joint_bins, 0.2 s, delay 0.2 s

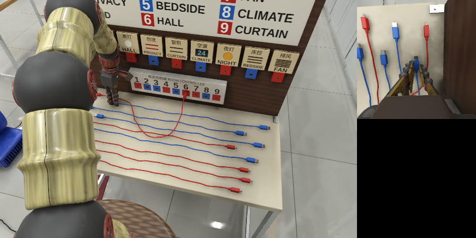R joints -18 57 20 60 10 41 -75, 730 262 22, 1 12 -99, 100 -8 0, 15. Torso joints 313. Camera -42 -175 820, 66 12 -74, 17 -99 -1

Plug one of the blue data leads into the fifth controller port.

129 116 132 138 128 124 132 0 128
